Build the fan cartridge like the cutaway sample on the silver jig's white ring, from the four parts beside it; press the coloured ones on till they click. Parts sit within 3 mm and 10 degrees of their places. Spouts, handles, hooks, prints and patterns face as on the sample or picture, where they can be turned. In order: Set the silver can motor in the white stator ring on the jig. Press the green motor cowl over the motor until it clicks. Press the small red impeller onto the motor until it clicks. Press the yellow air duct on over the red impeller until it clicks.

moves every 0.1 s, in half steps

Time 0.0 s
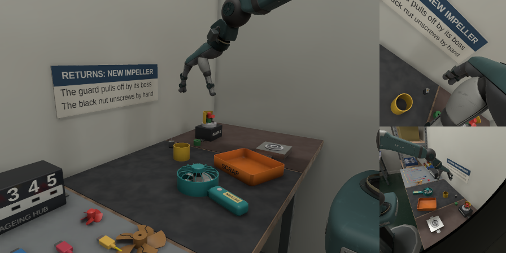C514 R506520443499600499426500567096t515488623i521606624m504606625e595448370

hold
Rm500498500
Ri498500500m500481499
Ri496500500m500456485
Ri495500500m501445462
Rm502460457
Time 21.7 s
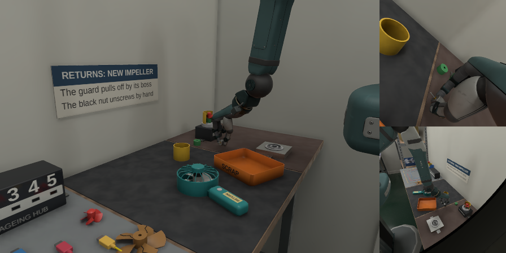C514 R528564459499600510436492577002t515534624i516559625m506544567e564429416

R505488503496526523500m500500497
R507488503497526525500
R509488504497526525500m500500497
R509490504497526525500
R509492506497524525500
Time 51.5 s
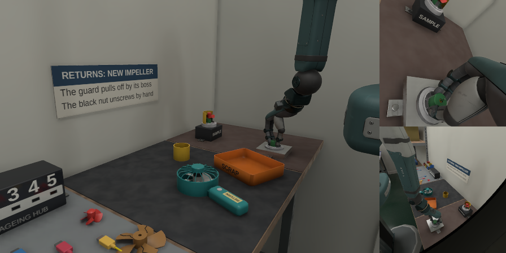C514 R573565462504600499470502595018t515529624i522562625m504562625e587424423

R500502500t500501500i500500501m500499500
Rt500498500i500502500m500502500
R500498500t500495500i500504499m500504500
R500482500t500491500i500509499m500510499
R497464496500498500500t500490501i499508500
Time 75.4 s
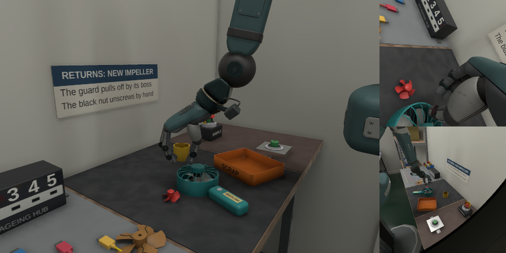C514 R496554392500599517400499507021t515528624i521565625m504565625e550418378

R484512462516470501500
R485514464516470501500
R485518466512474500500
R486520472508482498500
R492518481504490499500
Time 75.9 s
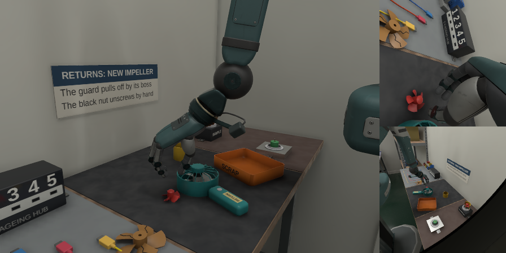C514 R492559384495596528402500482022t515528624i521565625m504565625e544422374

R496512491
hold
hold
R500500498
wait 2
R500508500502498502500
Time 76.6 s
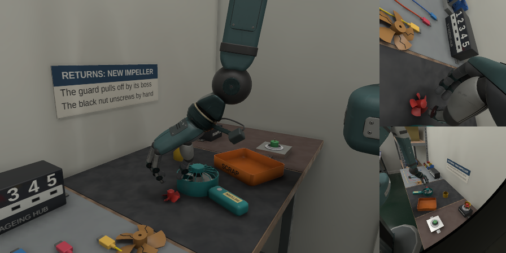C514 R491560383494596529402500480022t515528624i521565625m504565625e542423373

R502522498504494501500
R502532498504494501500
R500534500
R500530500
R502522500
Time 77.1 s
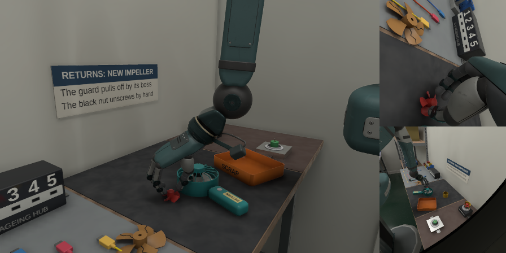C514 R491568383493595531403500477022t515528624i521565625m504565625e537430374

R500514500
R500508502498502498500
R498502502491510498500
R498498502485518497500
R498498502481524498500
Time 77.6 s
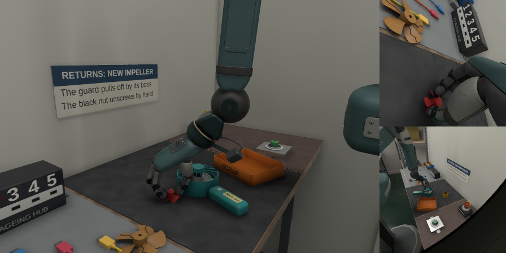C514 R491570383496597526401500484022t515528624i521565625m504565625e536431375

R499498504479526498500
R499498504480528500500
R499498504480528500500
R499500504482526502500
R499500504482526502500
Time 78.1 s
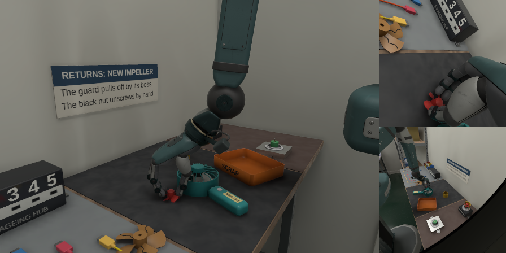C514 R491569383501600508400500510022t515528624i521565625m504565625e537430376

R501500504486520501500
R500500502492514502500
R502500502494508501500
hold
R500500500
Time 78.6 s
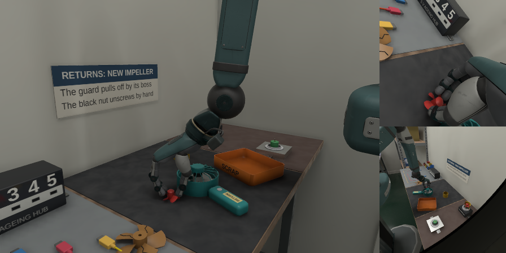C514 R491569383500600500402500522022t515528624i521565625m504565625e537430377

hold
Rt500501500
Rt500505500i500496500m500496500
hold
Rt500504500i500496500m500496500
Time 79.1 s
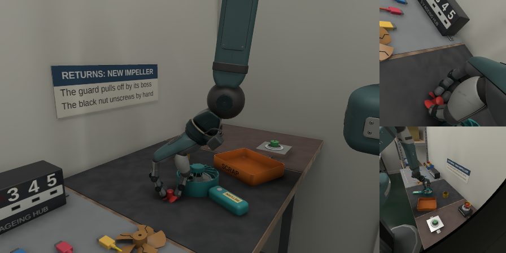C514 R491570383500600500402500521015t515532624i521562625m504562625e537430377

Rt500504500i500496500m500496500
Rt500504500i500496500m500496500
Rt500499500i500495500m500498500
Rt500502500i500499500m499500500
Rt501506498i499498499m500499499
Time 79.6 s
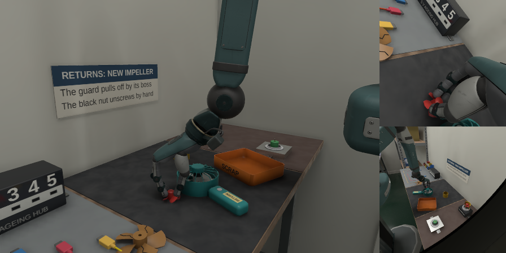C514 R491569383500600500402500521011t515533625i521558626m504559625e537430377

Rt501510497i499497498m500498499
Rt501506498i500497499m500498499
Rt500506499i500496499m500497499
hold
hold
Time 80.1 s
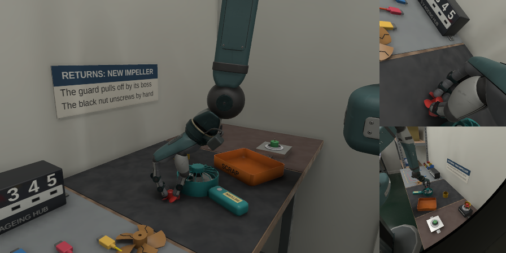C514 R491569383500600500402500521009t515535625i521558625m504559625e537430377

hold
R498478500
R496456503
R497434515500502500500
R500424533500508500500
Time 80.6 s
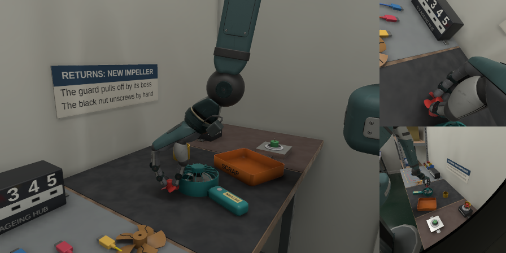C514 R490561384500600500402500522009t515535625i521558625m504559625e543424377

R519436553500514500500
R543458571500520500500
R557480581500524500500
R559494584500526500500t500507497i500495498
R564500585500526500500t500508497
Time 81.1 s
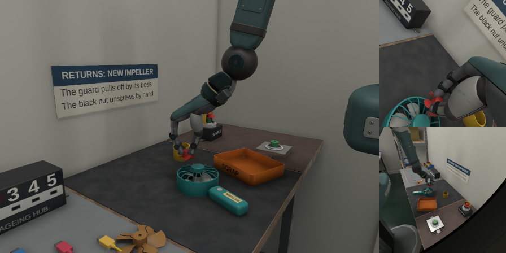C514 R501551402500600499408500540009t515535625i521558625m504559625e555415383

R568502584502526500500t500509497m500497499
R569500582502526500500
R571500582500528498500t501508498
R575500579500528498500
R576500577502528500500
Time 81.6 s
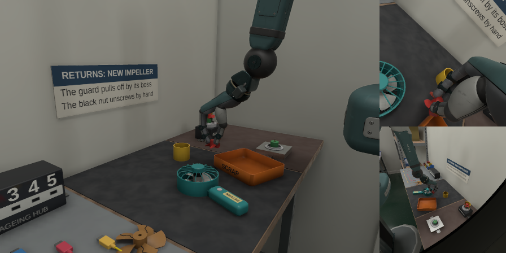C514 R519551423500600499421501562008t515535624i522558625m504559625e563414394

R578500576502528500500
R582502574502528500500
R583502571502530500500
R585500569500530498500
R587500566500530498500
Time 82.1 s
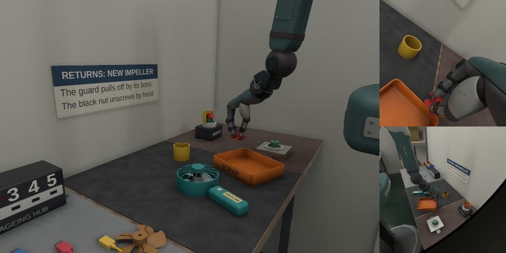C514 R539551441500600499441500581008t515535624i522558625m504559625e573413403

R588500564502530500500
R592500561502528500500
R593502559502528498500
R594506555500528498500
R589508548500526500500
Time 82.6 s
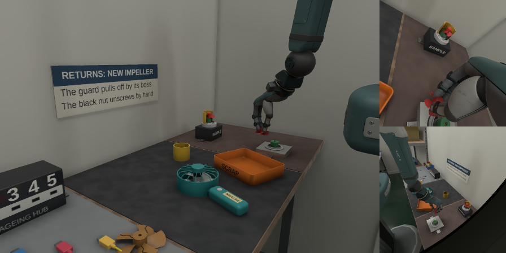C514 R563552456500600500464500593008t515535624i522558625m504559625e585414410

R569514531502520500500
R548518517502512500500
R526514509500506498500t500507498i499496499
R511510506t500505499i499497500
Ri499497499
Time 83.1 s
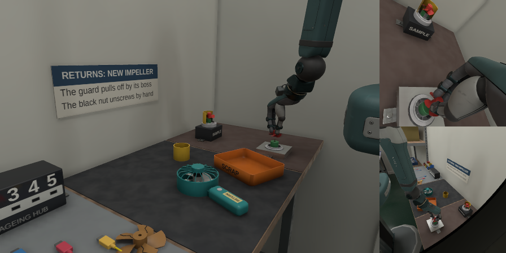C514 R573555461500600500475500597009t515535624i521558625m504559625e589416415

hold
hold
R500504500500504502500
R500508502501506504500
R500510502
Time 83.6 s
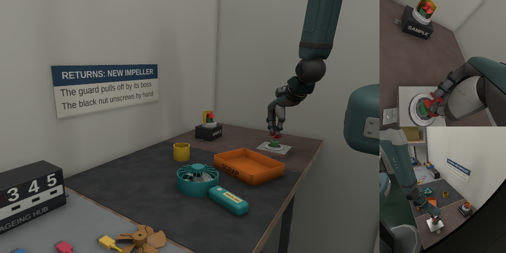C514 R573556461499600500477500597009t515535625i521558625m504559625e589417416

R500508500
R500508500
R500508500
R500508500
R500506500
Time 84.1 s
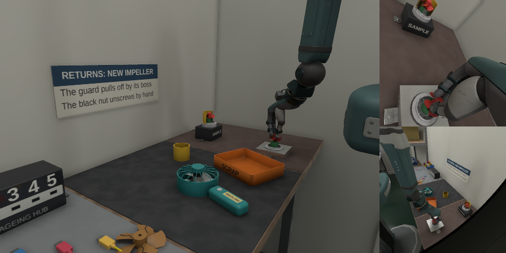C514 R573558461498600500477500597009t515535625i521558625m504559625e589419418

hold
hold
hold
R500504500t501508497i500496499
R500508500t501512496i500494498m501496498
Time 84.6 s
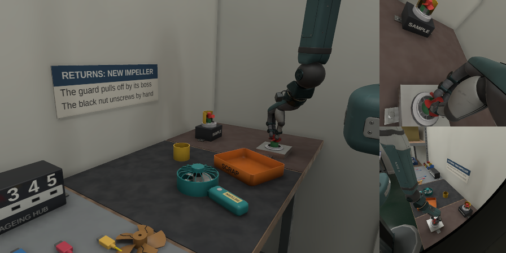C514 R573559461498600500477500597008t515535624i521558625m504559625e588420419

R500512500t501513496i500493498m501495498
R500518500t501514495i499492497
R500522500t501516494i499491497m500494498
R500526498t502518494i499490496
R500530498
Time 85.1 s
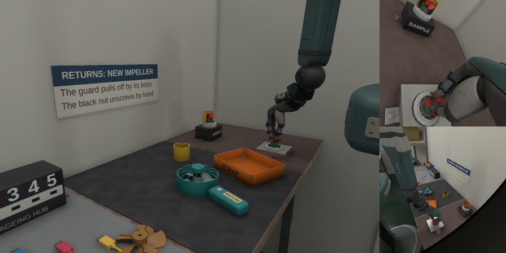C514 R573560461498600501477498597007t515535624i521556625m504558624e588421420

R500530500
hold
hold
R502514498t502517494i499492497m500496499
R502502498t502515495m500497499
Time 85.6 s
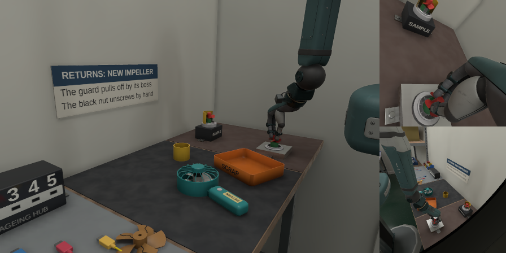C514 R573560461498600501477499597007t515535624i521557624m504558625e588421420

R500496500t502514496i500493498
R500494500t502513496
R500494500t501510497i500495498m501496499
Rt500507498i499495498m501497499
hold
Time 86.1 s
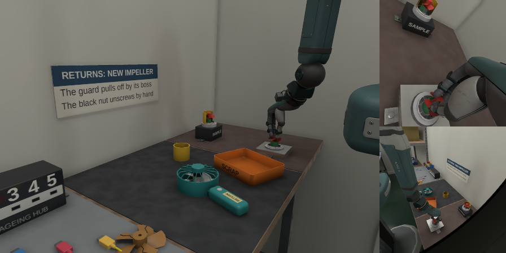C514 R573559461498600500477500597008t515535624i521557625m504559625e588420419

Ri499495499
Rt500506499i500497499m500497499
R500502500t500502500i500499500m500499500
R500504500t500499500i500501500m500501500
Rt500497500i500503500m500503500
